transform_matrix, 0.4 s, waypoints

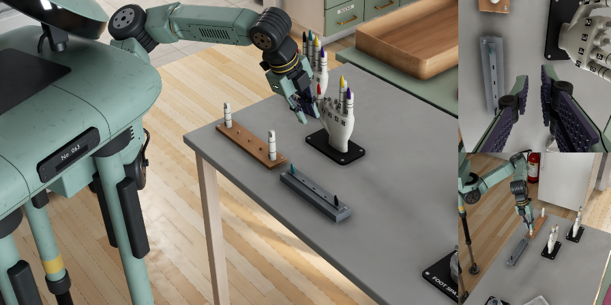R 619 -213 182, 29 -15 -94, 91 -24 33, 15. Base. Camera -509 -884 1034, 63 51 -59, 58 -81 -7
matrix: 0.281 0.913 0.295 0.619 0.957 -0.245 -0.153 -0.213 -0.068 0.325 -0.943 0.182; gripper: 0.015
base: 0.000 0.000 0.000

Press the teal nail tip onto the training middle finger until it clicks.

matrix: 0.335 0.942 0.002 0.582 0.942 -0.335 0.000 -0.205 0.001 0.002 -1.000 0.089
